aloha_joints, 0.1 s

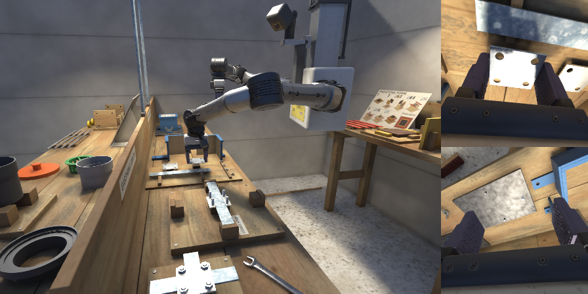R joints 104 29 -86 103 104 -97 75, 484 -85 264, 0 0 -100, 0 100 0, 94. L joints 100 42 -118 91 98 -69 -32, 573 266 56, 0 0 -100, 98 22 0, 62. Torso joints 245. Base. Camera 462 1196 394, 1 -96 -29, -100 -1 0
[1.745, 0.729, -2.053, 1.580, 1.703, -1.207, -0.552, 0.66, 1.814, 0.504, -1.508, 1.796, 1.820, -1.697, 1.315, 1.00, 0.245, 0.000, 0.000, 0.000]

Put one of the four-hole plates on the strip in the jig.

[1.789, 0.845, -2.073, 1.626, 1.705, -1.229, -0.627, 0.55, 1.815, 0.504, -1.507, 1.795, 1.821, -1.698, 1.315, 1.00, 0.245, 0.000, 0.000, 0.000]
